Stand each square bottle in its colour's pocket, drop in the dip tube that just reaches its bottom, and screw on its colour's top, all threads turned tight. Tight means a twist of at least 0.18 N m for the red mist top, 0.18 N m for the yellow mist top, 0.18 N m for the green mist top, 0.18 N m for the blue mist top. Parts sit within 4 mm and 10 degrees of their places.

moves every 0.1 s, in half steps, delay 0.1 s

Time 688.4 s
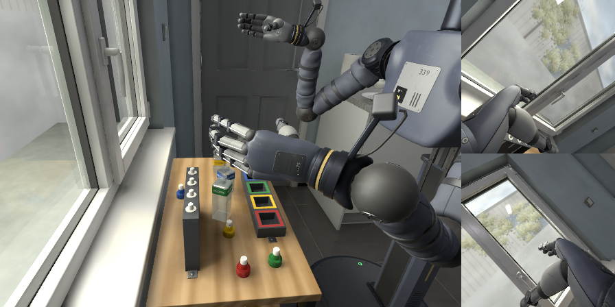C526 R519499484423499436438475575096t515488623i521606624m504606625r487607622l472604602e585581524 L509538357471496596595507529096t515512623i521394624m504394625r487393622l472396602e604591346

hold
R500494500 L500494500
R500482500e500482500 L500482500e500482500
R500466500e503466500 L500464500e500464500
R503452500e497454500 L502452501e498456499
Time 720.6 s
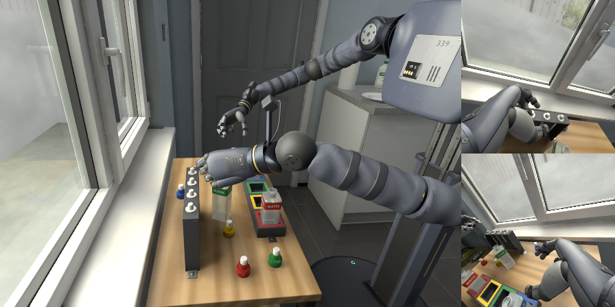C526 R507595487516557420402500480063t515508624i524585626m507586625r490541566l479539559e595542551 L491579384470557576593499537024t515480625i515426626m506456574r490459565l478461560e605566338

L479546426500490500500
L482544432500492500500
L486536446499492502500
L490522464499494502500
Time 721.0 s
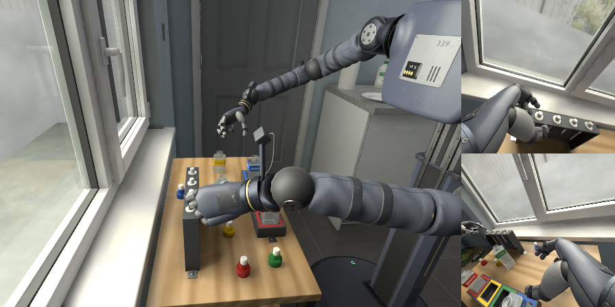C526 R507595487516557420402500480063t515508624i524585626m507586625r490541566l479539559e595542551 L486589368465557574590500543024t515480625i515426626m506456574r490460566l478461560e605564336

L495510484
hold
hold
hold
L500500500
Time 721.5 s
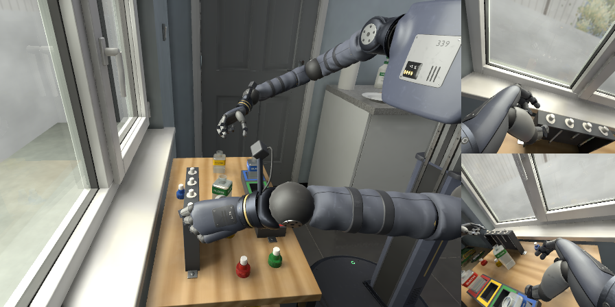C526 R507595487516557420402500480063t515508624i524585626m507586625r490541566l479539559e595542551 L485591365463557573590500544024t515480625i515426626m506456574r490460566l478461560e605564336

L498502506t500494500i500506500
L488508521
L483512535t500495500i500506500
L482514536t500495500i500506500
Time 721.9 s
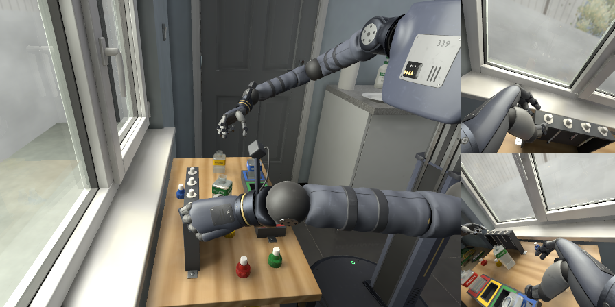C526 R507595487516557420402500480063t515508624i524585626m507586625r490541566l479539559e595542551 L483593369463557573590500544016t515475625i515432626m506456574r490460566l478461560e602564339

L485512529t500495500i500506500
L493508515t500495500i500507500
Lt500495500i501507500
Lt500495500i501507500
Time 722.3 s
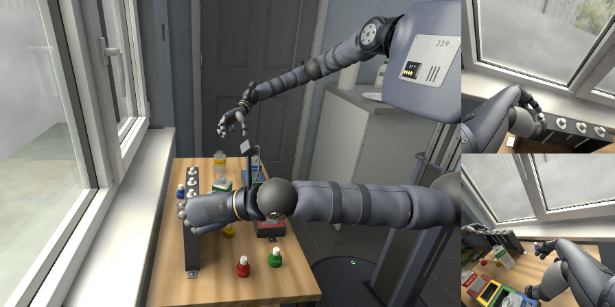C526 R507595487516557420402500480063t515508624i524585626m507586625r490541566l479539559e595542551 L481595373464557573590500544006t515469625i515440626m506456574r490460566l478461560e600564342

Lt500495500i501507500
Lt500497500
Lt500496498i501507497
L500500500t501491497i502511496m500500497r500500498l501500498
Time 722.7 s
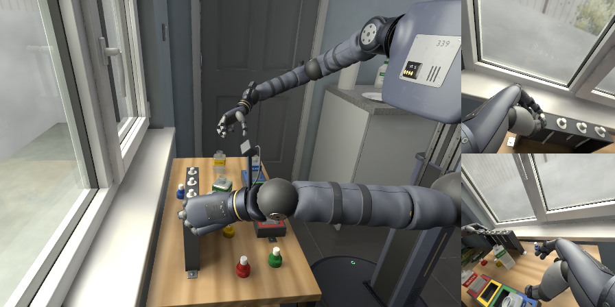C526 R507595487516557420402500480063t515508624i524585626m507586625r490541566l479539559e595542551 L481595373463557573590500544002t515467625i516444627m506456574r490460566l478461560e600564342

Lt501487496i502513495r500500497
Li502512495m500500497r500500497l501500497
Lt501487496i502513495m500500497r500500497
Lm500500497r500500497l501500497
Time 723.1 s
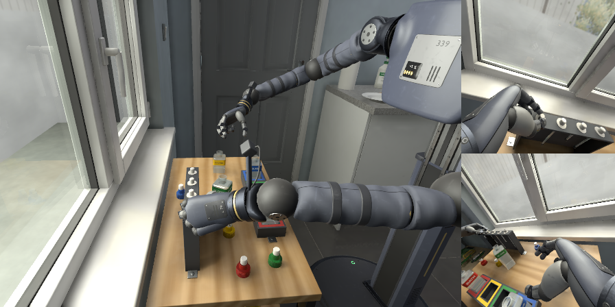C526 R507595487516557420402500480063t515508624i524585626m507586625r490541566l479539559e595542551 L481595373464557573590500544001t515466624i516445626m506456570r490460562l479461556e600564342

Li502512496m500500497r500500497
L500488500
L498462499t502487496m500500497r500499497l500500498
L498436496e497486478
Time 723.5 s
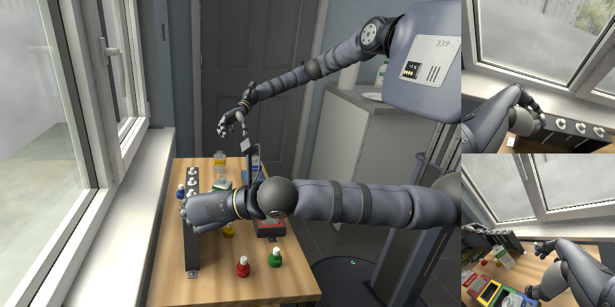C526 R507595487516557420402500480063t515508624i524585626m507586625r490541566l479539559e595542551 L481591373463557573590500544001t515466624i516444626m506456567r490460559l479461554e600564341

L498416499i502513495m500500497l500499498
L500412500
L500424500t502488496m500499498r499499499l500499499
L500438500
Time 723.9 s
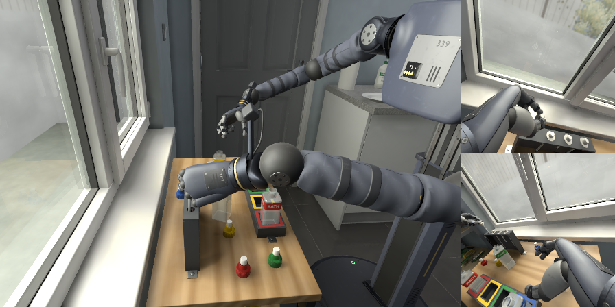C526 R507595487516557420402500480063t515508624i524585626m507586625r490541566l479539559e595542551 L480573372463557573590500545001t515466624i516444626m507455564r490459557l479460552e599560337

L501442498
L505440506m500500499r500499499l500499499
L513442525500504500500
L523454551500508500500
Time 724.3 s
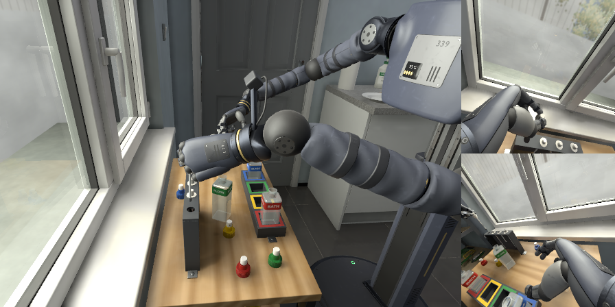C526 R507595487516557420402500480063t515508624i524585626m507586625r490541566l479539559e595542551 L482561375464557574590500544001t515466624i516445626m507455563r490458556l478459551e597557335

L534484577500514500500
L541510593500516500500
L545518598501516498500
L545518598501516498500e510522523
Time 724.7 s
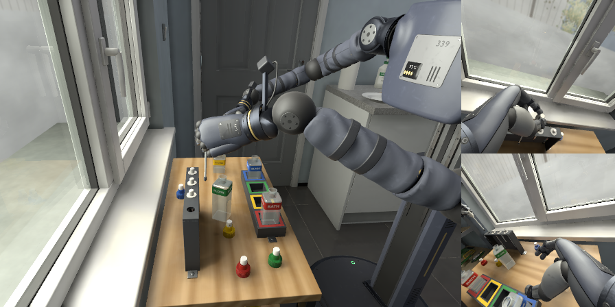C526 R507595487516557420402500480063t515508624i524585626m507586625r490541566l479539559e595542551 L491560394473557577594500534001t515466624i516445626m507455563r490458556l478458551e599561340

L545518598502516501500e509520525
L545518598502516501500e508520529
L545518598500516500500e501510518
L543518597500516500500e495504516
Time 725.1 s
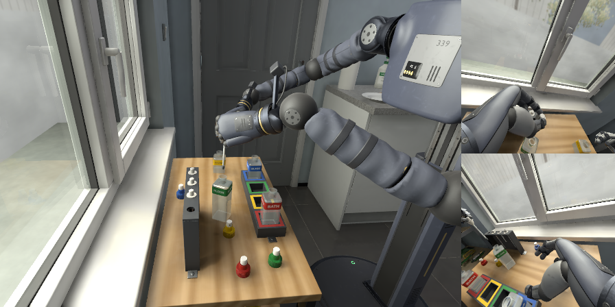C526 R507595487516557420402500480063t515508624i524585626m507586625r490541566l479539559e595542551 L501564416482557580598500522001t515466624i516445626m507455563r490458556l478458551e600565345

L545518596500516500500e496510528
L546518597500516500500
L545518598500516500500
L543518597500516500500
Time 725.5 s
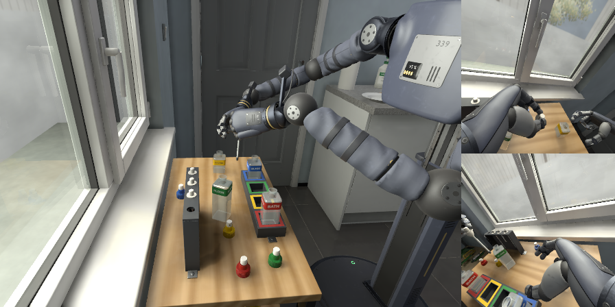C526 R507595487516557420402500480063t515508624i524585626m507586625r490541566l479539559e595542551 L511568438492557582599500510001t515466624i516445626m507455563r490458556l478458551e599568353

L543518597500516500500
L545518596500514500500
L545516596500514500500e497506549
L539520586500514500500e488494531
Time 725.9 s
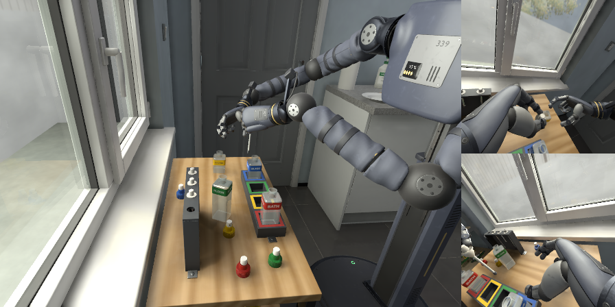C526 R507595487516557420402500480063t515508624i524585626m507586625r490541566l479539559e595542551 L522572460501557582600500499001t515466624i516445626m507455563r490458556l478458551e599570364

L527530559500510500500e486490512
L515532532500506500500e490492500
L506518512e494496498
hold
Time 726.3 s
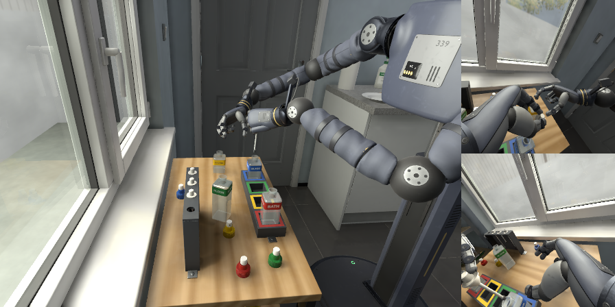C526 R507595487516557420402500480063t515508624i524585626m507586625r490541566l479539559e595542551 L526578469505557582600500493001t515466624i516445626m507455563r490458556l478458551e597569366

hold
hold
hold
L502512494
L503524492
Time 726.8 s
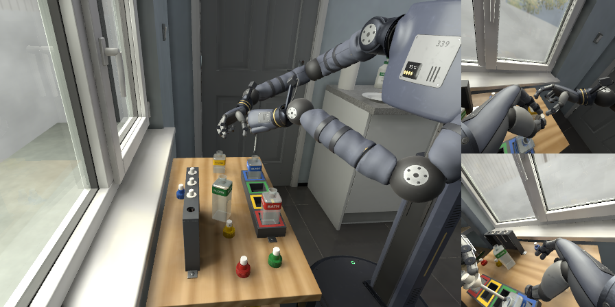C526 R507595487516557420402500480063t515508624i524585626m507586625r490541566l479539559e595542551 L526579468505557582600500493001t515466624i516445626m507455563r490458556l478458551e597569365

L504540495
L501554498
L499570502
L499580502
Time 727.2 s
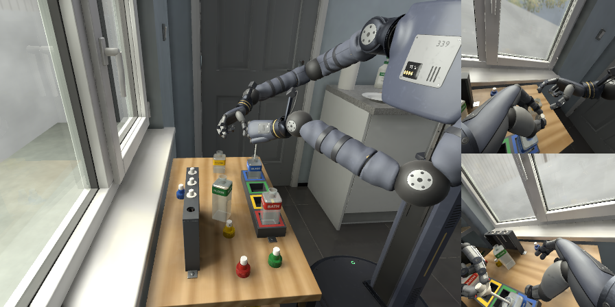C526 R507595487516557420402500480063t515508624i524585626m507586625r490541566l479539559e595542551 L526591468505557582600500493001t515466624i516445626m507455563r490458556l478458551e600571366

L500570500
L500556500
L500542500e498498503
L500530500e491492498
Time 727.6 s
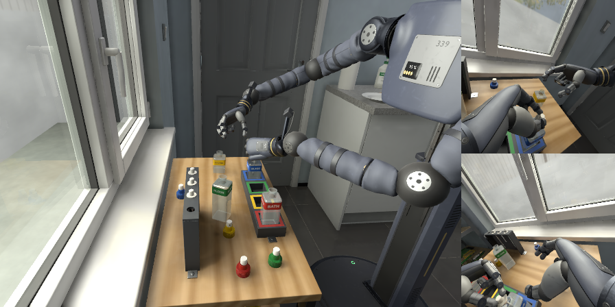C526 R507595487516557420402500480063t515508624i524585626m507586625r490541566l479539559e595542551 L526604468505557582600500493001t515466624i516445626m507455563r490458556l478458551e602572367

L500516500e494494498
L500506500
hold
hold
L500498500
